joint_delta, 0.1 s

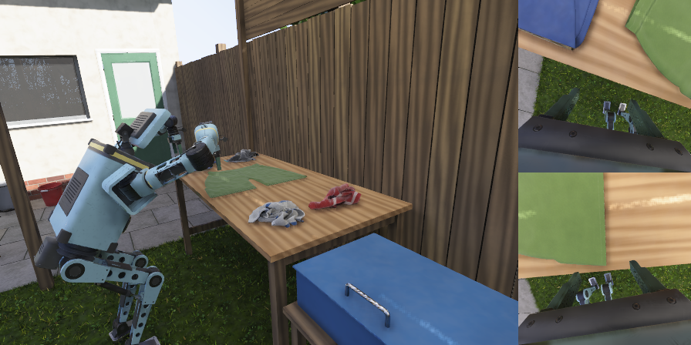R joints 154 44 -93 99 107 -101 61, 528 -231 377, 10 -2 -100, -8 -100 1, 87. L joints 152 44 -90 92 106 -103 45, 552 251 390, 9 -2 -100, -8 -100 1, 87. Torso joints 246. Base. Camera -281 -1570 776, 61 74 -28, 75 -65 -6

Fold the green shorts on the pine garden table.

R533487497484504494516494 L526510494452490493422494
